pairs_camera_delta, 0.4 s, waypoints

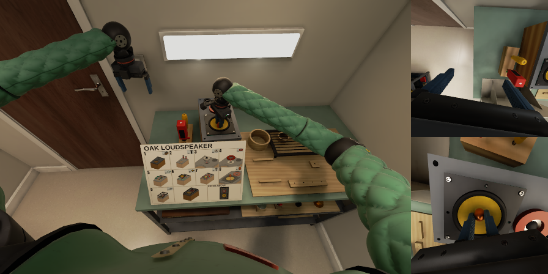R 71 -70 832, 0 63 78, -49 -68 55, 21. L -301 -208 713, 0 63 78, 99 10 -8, 110. Base. Camera 780, 0 -63 -78

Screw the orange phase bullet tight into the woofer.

R: position x=+0 y=+0 z=+0 rotation rx=-0.1 ry=+0.4 rz=+0.4 grip=+14 | L: position x=+0 y=+0 z=+0 rotation rx=+0.1 ry=+0.0 rz=+0.0 | base forward=+0 left=+0 turn_left=+0.0
